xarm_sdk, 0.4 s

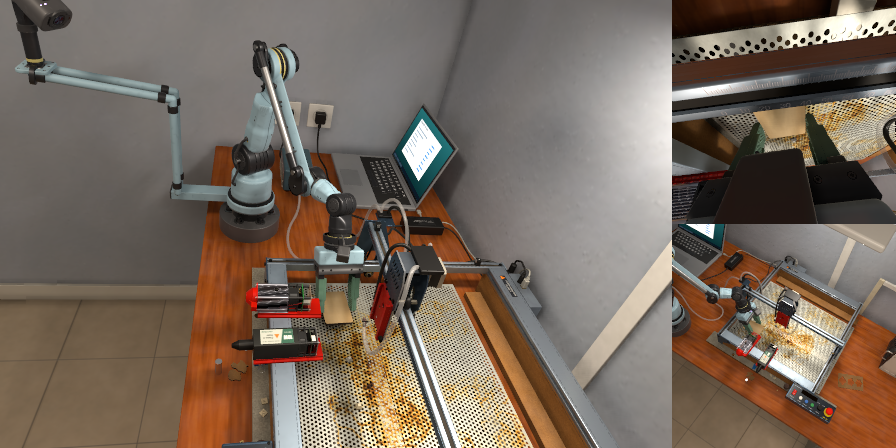R 347 180 54, 45 3 -89, -7 100 0, 59. Camera 999 -31 752, -78 21 -58, 15 98 16
arm.set_servo_cartesian([347.4, 180.4, 54.3, -179.9, 26.8, -176.0])
arm.set_gripper_position(530)

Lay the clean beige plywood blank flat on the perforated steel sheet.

arm.set_servo_cartesian([356.9, 181.1, 35.9, -179.9, 26.8, -176.1])
arm.set_gripper_position(440)
